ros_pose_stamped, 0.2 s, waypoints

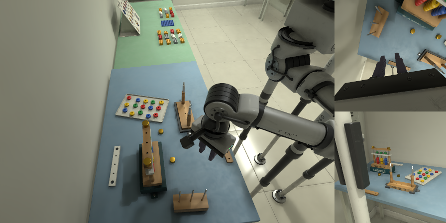R 569 231 1020, 0 -2 -100, 60 -80 1, 26. Base. Camera 706 490 1521, -5 -66 -75, -99 12 -4
pose: {position: {x: 0.5693, y: 0.2309, z: 1.0201}, orientation: {x: 0.949, y: 0.314, z: -0.001, w: 0.008}}
gripper: {position: 0.0263}
base: {forward: 0.0000, left: 0.0000, turn_left: 0.000}

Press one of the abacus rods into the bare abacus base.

pose: {position: {x: 0.5827, y: 0.3091, z: 0.9921}, orientation: {x: 0.937, y: 0.350, z: 0.002, w: 0.005}}
